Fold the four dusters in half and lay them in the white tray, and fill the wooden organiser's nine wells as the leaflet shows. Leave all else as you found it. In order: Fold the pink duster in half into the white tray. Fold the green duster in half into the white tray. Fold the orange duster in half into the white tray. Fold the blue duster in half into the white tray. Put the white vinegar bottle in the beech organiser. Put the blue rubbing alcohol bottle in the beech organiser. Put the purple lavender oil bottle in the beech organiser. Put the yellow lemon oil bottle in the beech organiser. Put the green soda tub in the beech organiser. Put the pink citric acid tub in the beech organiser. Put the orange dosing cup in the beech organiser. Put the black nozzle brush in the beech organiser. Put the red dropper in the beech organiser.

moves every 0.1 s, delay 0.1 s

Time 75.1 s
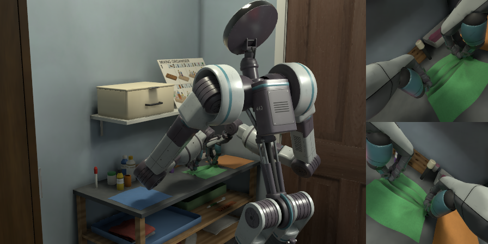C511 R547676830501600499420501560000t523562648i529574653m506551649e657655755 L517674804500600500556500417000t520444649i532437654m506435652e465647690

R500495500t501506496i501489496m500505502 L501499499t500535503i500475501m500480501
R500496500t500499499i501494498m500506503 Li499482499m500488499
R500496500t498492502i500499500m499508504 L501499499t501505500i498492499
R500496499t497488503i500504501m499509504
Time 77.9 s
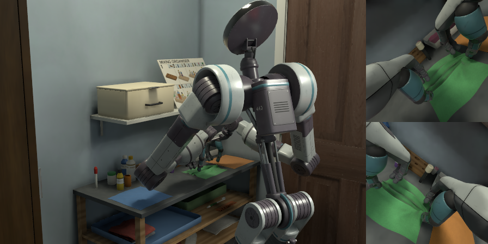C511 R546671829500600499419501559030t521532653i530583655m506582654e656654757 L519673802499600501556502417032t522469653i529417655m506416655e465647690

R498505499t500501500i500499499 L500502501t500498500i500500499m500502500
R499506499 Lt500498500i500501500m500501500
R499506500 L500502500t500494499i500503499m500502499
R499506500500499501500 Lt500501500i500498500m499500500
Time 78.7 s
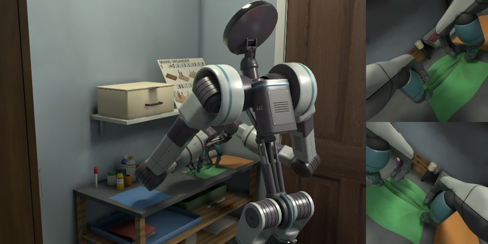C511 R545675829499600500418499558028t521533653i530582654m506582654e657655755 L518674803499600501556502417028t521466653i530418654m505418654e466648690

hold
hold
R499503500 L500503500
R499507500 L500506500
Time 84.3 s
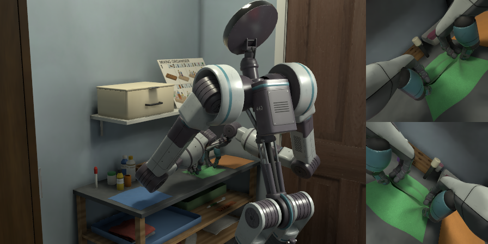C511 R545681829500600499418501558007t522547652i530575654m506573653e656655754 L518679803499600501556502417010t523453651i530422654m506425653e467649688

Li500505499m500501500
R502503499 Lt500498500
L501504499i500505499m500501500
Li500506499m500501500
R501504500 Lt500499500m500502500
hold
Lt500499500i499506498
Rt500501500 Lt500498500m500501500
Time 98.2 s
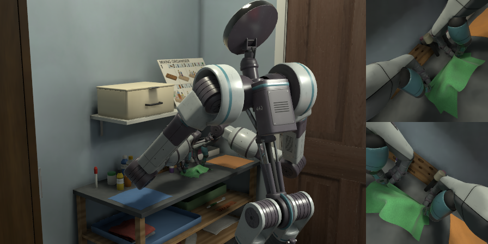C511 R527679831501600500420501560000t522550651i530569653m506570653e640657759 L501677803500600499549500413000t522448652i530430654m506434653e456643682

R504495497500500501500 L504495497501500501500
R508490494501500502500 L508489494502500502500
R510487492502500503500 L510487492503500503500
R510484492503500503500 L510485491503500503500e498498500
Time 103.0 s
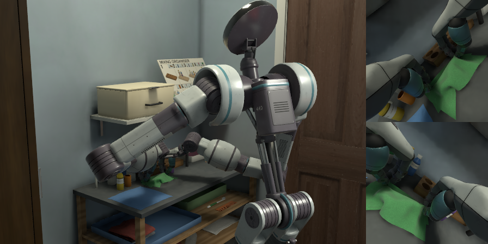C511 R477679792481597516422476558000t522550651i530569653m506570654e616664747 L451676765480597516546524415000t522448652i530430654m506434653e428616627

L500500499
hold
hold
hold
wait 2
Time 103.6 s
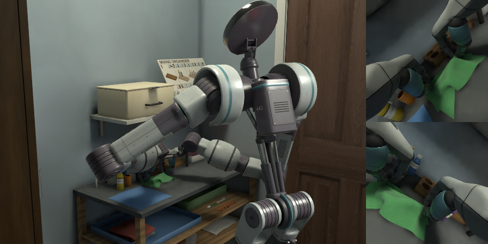C511 R477679792481597516422476558000t522550651i530569653m506570654e616664747 L451676765480597516546524415000t522448652i530430654m506434653e428616627

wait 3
L500499500t500493498i500507498
R500499500t500500499i499500500m500502500 Lt500500499i500502499m500496500
Rt500491502i500507501m500507501 Lt499510501i500494500m500490501
Rt499486502i500511501m500509501 L500499500t499516501i500490500m500487501
Rm500507501 Lt499514502
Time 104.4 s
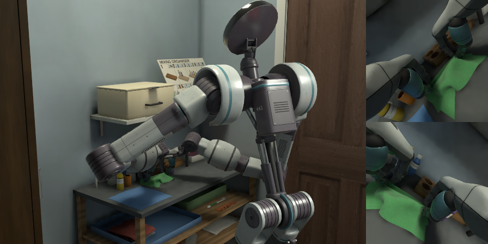C511 R477679792481597516422476558009t522545652i530573654m506575654e616664747 L451676765480597516546524415006t522453652i530427654m506427654e428616627

Rm500504500 Lt500508501m500495501
hold
hold
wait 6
R500494500 L500494499
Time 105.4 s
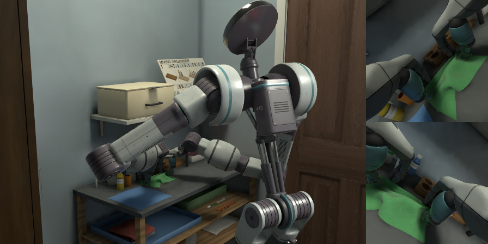C511 R477679792481597516422476558024t521536653i530580654m506580654e616664747 L451676765480597516546524415024t521464653i530420654m506420655e428616627

R501489499 L501489499
R502486499 L501487499
R502487499 L502488499
R501486499 L501487499
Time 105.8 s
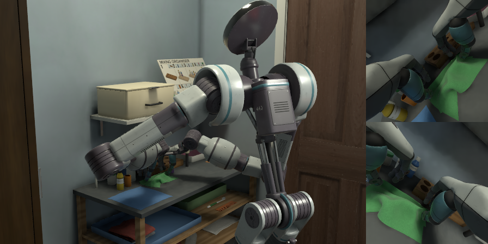C511 R478674791481597516422475558024t521536653i530580654m506580654e616664748 L451672764479597516546524415024t521464653i530420654m506420655e427615627

R502488498 L502488499
R506493495498500497500 L507494495497500497500
R510498492495500495500 L514499491495500494500e496494502
R512501490494500494500 L517501488494500493500
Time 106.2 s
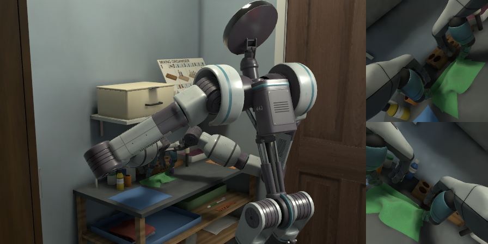C511 R480670790483598514422478558024t521536653i530580654m506580654e615663749 L454668762482597514547521414024t521464653i530420654m506420655e426613627

R513502490494500493500 L517501487494500493500
R513502489494500493500 L517501488494500492500
R512501490494500493500 L516501489494500493500
R508502494 L510501493496500495500
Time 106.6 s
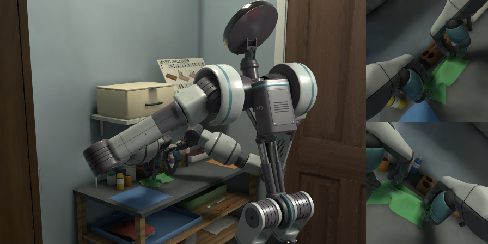C511 R486671785493600505420491560024t521536653i530580654m506580654e615663750 L462669757493600506548509413024t521464653i530420654m506420655e425612627

hold
hold
L500500500
R501500499499500499500 L501501499499500500500
R506502495497498496500 L506503494497501497500
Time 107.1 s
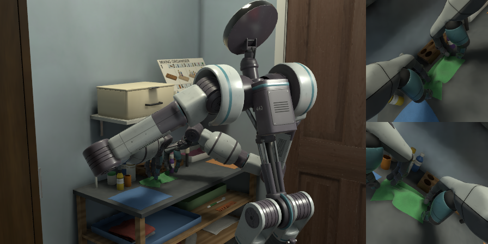C511 R487672784495600503420494560024t521536653i530580654m506580654e615663750 L464669756496600503549505413024t521464653i530420654m506420655e425611627

R511504490494496493500 L512504489494502493500
R513504487493496491500e499495509 L515505485493502491500
R513504488493496491500 L515506486493502491500
R508506493495497494500 L509507491495502494500
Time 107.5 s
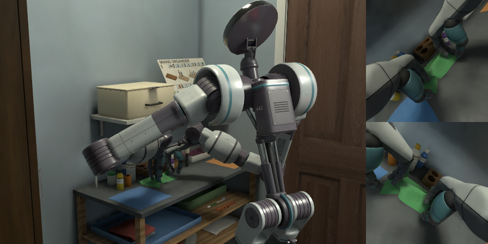C511 R491673780504600497418505556024t521536653i530580654m506580654e614662752 L468670751504600497547495412024t521464653i530420654m506420655e425610626

R502508497 L504508497
R499508500 L501508500
R499508500 L500508500
R500508500 L500508499
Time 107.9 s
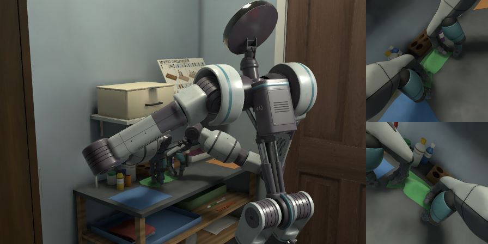C511 R493676778509599492417512554024t521536653i530580654m506580654e614662752 L471674749509599492545489411024t521464653i530420654m506420655e425611626

R501508500 L501507499
L501504500
R500502500
hold
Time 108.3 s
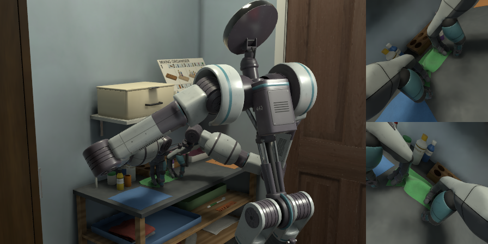C511 R494679778509599492417512554024t521536653i530580654m506580654e616662751 L471676749509599492545489411024t521464653i530420654m506420655e425612626

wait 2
R500501500 L500501500
L500502500
R500502500
R500502500 L500501500
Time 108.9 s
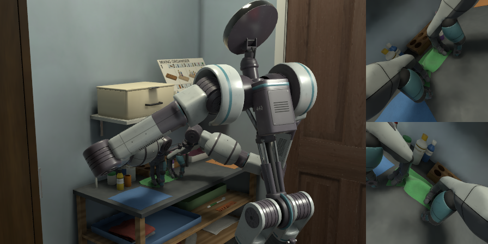C511 R494679778509599492417512554024t521536653i530580654m506580654e616662751 L471677749509599492545489411024t521464653i530420654m506420655e426612626

R500502500 L500502500
R500502500
R500502499 L500502499
R501502499
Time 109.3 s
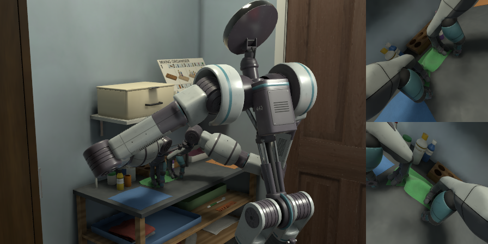C511 R494680778509599492417512554024t521536653i530580654m506580654e616662751 L471677749509599492545489411024t521464653i530420654m506420655e426612626

hold
hold
hold
hold
R503502499 L502500499
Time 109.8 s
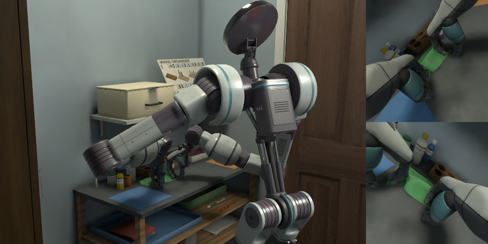C511 R494680778509599493417511554024t521536653i530581654m506581654e616662751 L471678748509599492545489411024t521464653i530420654m506420655e426612625

R508502498 L505501496
R512501496i500498500 L508502494
R515501496 L509501493
R515501496 L510501493
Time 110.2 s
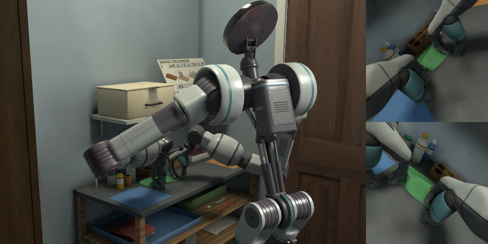C511 R497680777509599493416511554025t521536653i530581655m506581654e619663750 L473678747509599492545489411025t521464653i530420654m506419655e426612625

R515500496 L510501493500499499500
R514500496 L510501493
R514500496 L509500493m500501499
R513500496 L509500493
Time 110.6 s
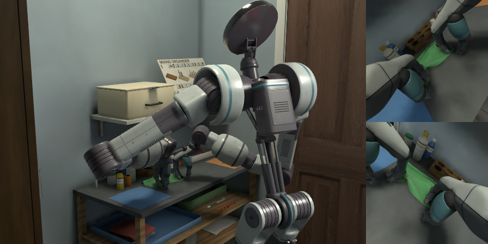C511 R503680775509599493417511554024t521536653i530580655m506581654e624663749 L477678744510599493546489412025t521464653i530420654m506419655e427613623

R513500496i499499500 L509500493m500501500
R513500496 L509500493
R514501496500500499500 L509501493
R514501495i501500500 L510501493
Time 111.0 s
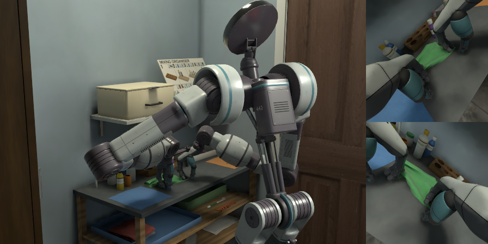C511 R508680773509599493417512554024t521536653i529580655m506581654e630664747 L481678741510599492546489412024t521464653i530420654m506420654e428614622

R513502494 L511501494
R512502494 L511502494
R513501493 L511502493
R513501493 L511502493
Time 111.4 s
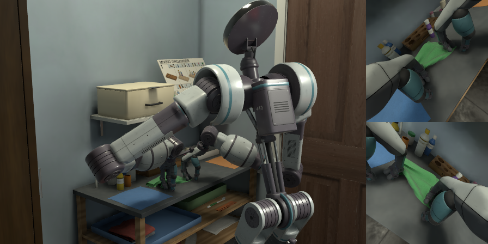C511 R514680771509599493417511554025t521536653i530581655m506581654e635664746 L485679738510599493546489412024t521464653i530420654m506420654e429615621

R512501493 L512502493m500499500
R512501494 L512501493
R513500494i499498499 L511500493m500499501
R513500493 L511500493
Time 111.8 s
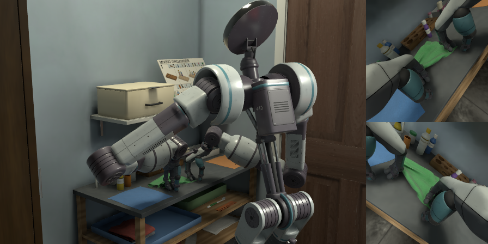C511 R519680768509599493417512554025t521536653i530581655m506581654e640664744 L490679735509599493546489412025t521464653i530420654m506419654e430617621

R512500493 L512500494
R512501494i500501500 L512501494m500501500
R512501494 L511500494
R512502494 L511500493
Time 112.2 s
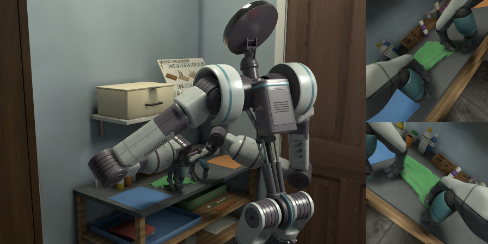C511 R524680765509599493417512554024t521536653i529580654m506581654e646664742 L495679733510599493546489412025t521464653i530420654m506419655e432619620

R512502493 L511500493
R513502494i500499500 L511500493
R513501493i500498500 L511500494
R513501493 L511501494
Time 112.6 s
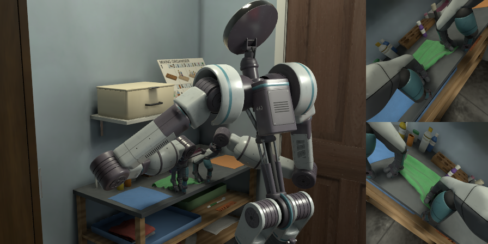C511 R530680762509599493417512554025t521536653i530582655m506581654e653663739 L500679730510599492546489412024t521464653i530420654m506420655e434622619

R513501494i501497500 L512501494
R510500495 L509501495
R505500497 L505501497
hold
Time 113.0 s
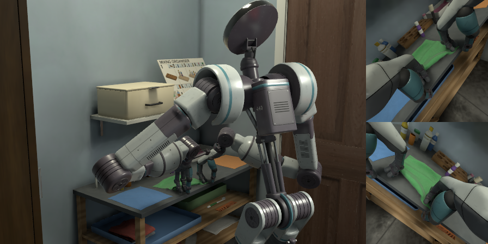C511 R534680760509599493417512554024t521536653i530580655m506581654e656662738 L504679728510599493546489412024t521464653i530420654m506420654e435624619

Ri499500500
Ri499501500
hold
R499498500 L499499501499500499500m500499500
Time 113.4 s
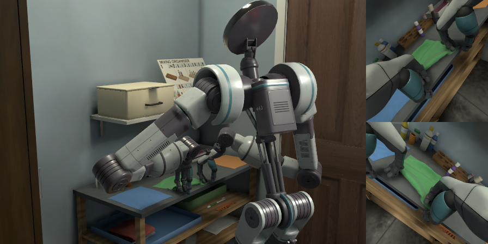C511 R534680760510599493417512554024t521536653i530580655m506581654e657662738 L504679728510599492545489412024t521464653i530420654m506420654e435624619

R498494502 L497495504498499497500
R497490503499501500500 L495492506497499496500
R496489504 L495491507496499496500
R496489503 L495491507496499496500
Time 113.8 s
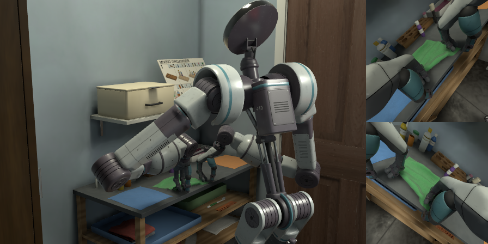C511 R533677761510599492417513554024t521536653i530580655m506581654e655663739 L503676729514598489546484412025t521464653i530420654m506419654e434624621

R497489504500501500500 L495490507496499496500
R496489507501501500500 L492491509
R495491513501501501500 L485493517501499501500
R494494517502501502500 L479494523503499504500
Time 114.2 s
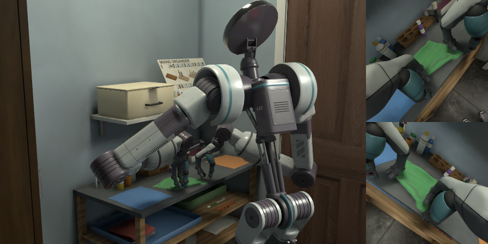C511 R531672764509599492418512555024t521536653i530580655m506581654e651663742 L500673733518597485546479414025t521464653i530420654m506419654e432622624

R493495519502501502500 L477495526504500505500e495497511
R493494520502501502500 L477495526504500505500e495496511
R494494520502501503500 L476495526504500505500e496497510
R493495519502501503500 L478497525504500505500e498500509
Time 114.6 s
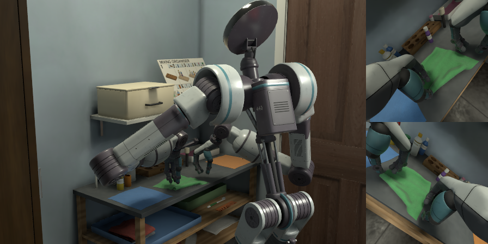C511 R528670772506600495418508557024t521536653i530580655m506581654e649662745 L490670744511599491548486413025t521464653i530420654m506419654e431621629

R491498517502501502500 L480500525504499504500e500503510
R489499516502501502500 L481502526504498504500e501505512
R489499516502501502500 L481503527504498504500
R489499517502502502500 L481504527503499504500
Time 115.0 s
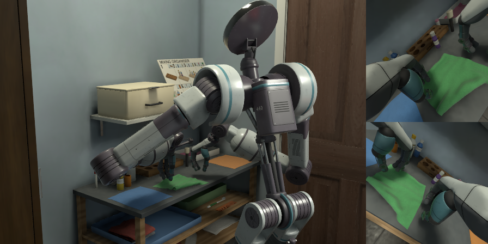C511 R524669779503600497419504558024t521536653i530580655m506581654e646661748 L481670755505600496550494413025t521464653i530420654m506419654e430622634

R489499517502502502500 L481504526503499504500
R491500514 L485502521503498504500
L493501511502499502500
R499499502501500501500
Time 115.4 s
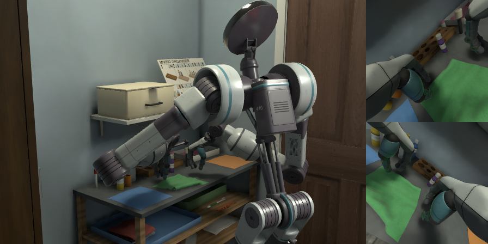C511 R520669786501600499420502560024t521536653i530580655m506581654e642661750 L474671765501600499552499414025t521464653i530420654m506419654e432625640

L500500499
L500500499
hold
L500501499
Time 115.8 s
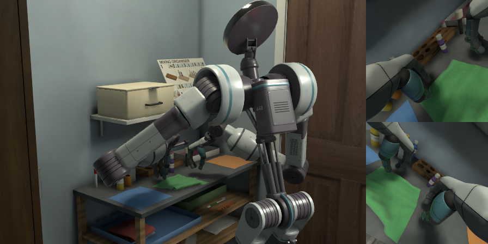C511 R520668786500600500420500560024t521536653i530580655m506581654e642661750 L474671765500600500551500414025t521464653i530420654m506419654e432625640

L506501493502500502500
L512502486503500504500
L516503481504500504500
L515503482504500504500e503502487
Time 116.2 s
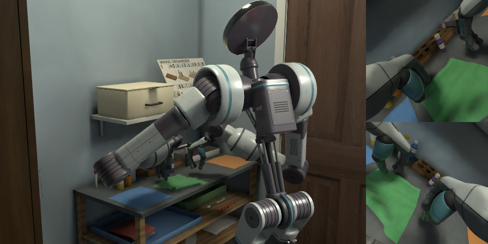C511 R520668786500600500420501560024t521536653i530580655m506581654e642661750 L476672761497600503551504414025t521464653i530420654m506419654e432626637

L510506488502500503500
L505509495
L503512498
L502512499
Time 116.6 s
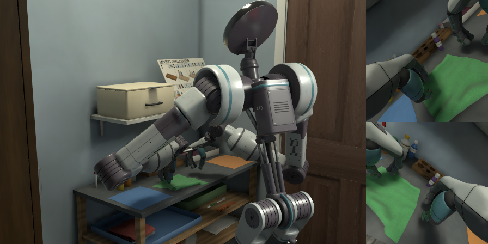C511 R520668786500600500420500560024t521536653i530580655m506581654e642661750 L480675757493600506551508414025t521464653i530420654m506419654e434627633

L501507499
R500500499
hold
hold
hold
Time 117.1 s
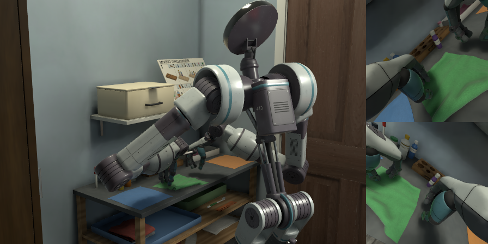C511 R520668786500600500420500560024t521536653i530580655m506581654e642661750 L480677757493600505551508414025t521464653i530420654m506419654e435628633

L500501500
L500502500
L500503500
L500503500
L500503500
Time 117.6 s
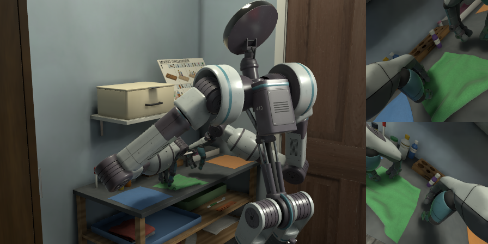C511 R520668786500600500420500560024t521536653i530580655m506581654e642661750 L480678757493600505551508414025t521464653i530420654m506419654e435628632

hold
L500503500
hold
hold
L499502500
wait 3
L497502502
L495502504
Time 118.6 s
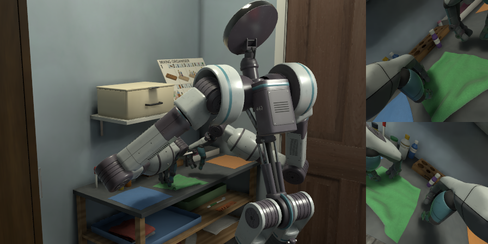C511 R520668786500600500420500560024t521536653i530580655m506581654e642661750 L480678757494600505551508414024t521464653i530420654m506419654e435628632

L493502506
L492502506
L492501506
L492501506t499497499
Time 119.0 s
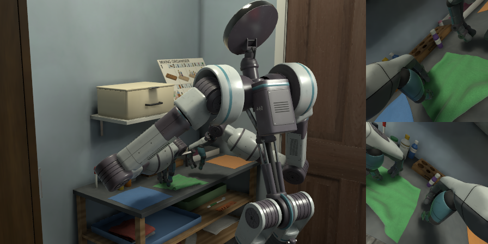C511 R520668786500600500420500560024t521536653i530580655m506581654e642661750 L478678758494600505551508414027t522467654i530420654m506419654e435628633

L493501506
L493501506t499496499
L493501506t500498500i500499500
L492501506t500496500i500501500m500501500
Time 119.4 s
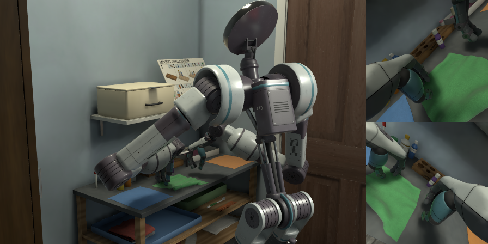C511 R520668786500600500420500560024t521536653i530580655m506581654e642661750 L476678761494600505551508414025t521465653i530420654m506419654e434627634

L493501505t501493498i499504499m500502499
L493501505t500492498i499505499m500503499
Lt500496499i500503500
L498500501t499505501i500497501m500499501
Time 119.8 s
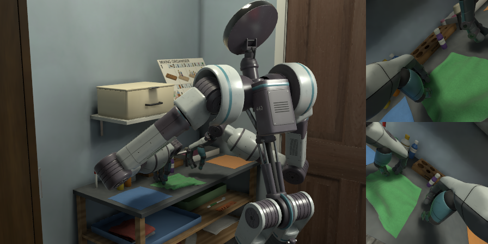C511 R520668786500600500420500560024t521536653i530580655m506581654e642661750 L473679763494600505551508414017t522459652i529423653m506421654e434627635

Li500495501m500498501
Li500495501
Lt500502501
Lt500502501
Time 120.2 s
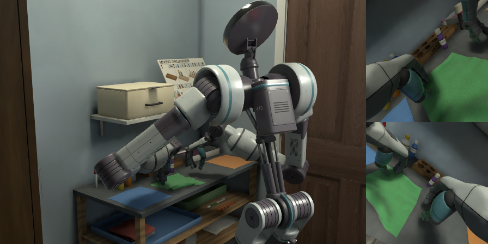C511 R520668786500600500420500560024t521536653i530580655m506581654e642661750 L472678763493600506551508414022t521463653i530420654m506420654e434627635

Rt500499500i500501500m500501500 Lt500503501i500497500m500499500
R496501497499499500500 L501497500t500504500i501496500m500498500
R490503494499498500500i500501500 L502492499
R487504492500497499500 L502488499i500499500
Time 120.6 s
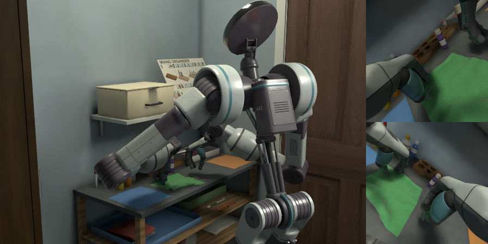C511 R519669785500600499419501559026t521535653i530581655m506581654e642661750 L472677763493600505551508414028t521466653i530417655m506419654e434627635

R487504492500496499500 L502487498t501500500i500502500
R487504492 L504491494499501499500t500499500
R487506491 L508496488498503498500t500499500
R487507491 L511499484498504497500
